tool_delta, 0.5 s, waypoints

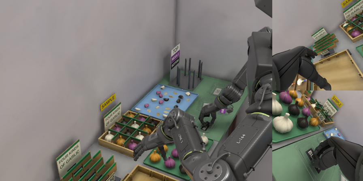R 313 1010 1354, 0 100 0, -98 0 19, 14, tips 13 25 104, 19 51 105, 5 52 105, -8 35 51, -18 33 46. L 30 834 933, 0 100 0, 98 0 -22, 81, tips 13 10 103, 18 -89 104, 3 -90 105, -11 -90 102, -24 -88 86. Base. Camera 1033, -1 52 86, 100 3 0

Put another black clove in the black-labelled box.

R500500508500500502508t500497500i500505500m500505500r500500501l500500501 L500499500 B500500500
